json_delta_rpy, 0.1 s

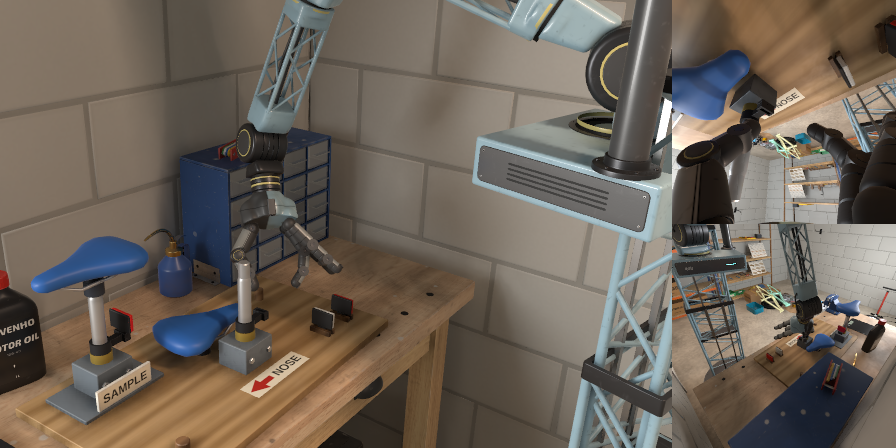R 532 361 163, -46 22 -86, -46 -89 2, 63, tips 0 -44 176, 30 124 157, 0 42 178, -30 122 159. Camera -490 1113 801, 69 -62 -38, -66 -75 3

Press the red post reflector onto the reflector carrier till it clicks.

{"arm": {"position": {"x": 2.5, "y": -9.1, "z": 0.9}, "rotation": {"roll": -0.6, "pitch": -1.6, "yaw": 7.7}, "grip": 0.42}}
